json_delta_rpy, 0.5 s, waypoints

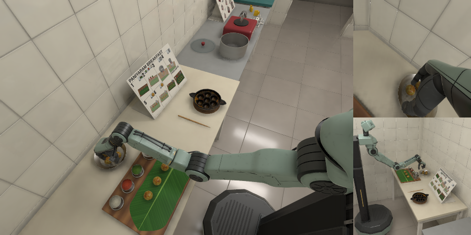R 819 150 87, -4 12 -99, 98 20 -2, 33, tips 20 20 149, 20 92 150, 8 53 89, -13 48 79. Base. Camera 305 324 950, 31 -51 -80, -88 -46 -4

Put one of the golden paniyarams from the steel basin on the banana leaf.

{"arm": {"position": {"x": 40.7, "y": -6.6, "z": -23.8}, "rotation": {"roll": 1.2, "pitch": -1.0, "yaw": 3.1}, "grip": 0.27, "thumb": {"thumb_x": 0.0, "thumb_y": 2.0, "thumb_z": 0.0}, "index": {"index_x": 0.0, "index_y": 0.1, "index_z": 0.0}, "middle": {"middle_x": 0.0, "middle_y": 0.2, "middle_z": -0.7}, "ring": {"ring_x": 0.0, "ring_y": 0.1, "ring_z": -0.7}}}
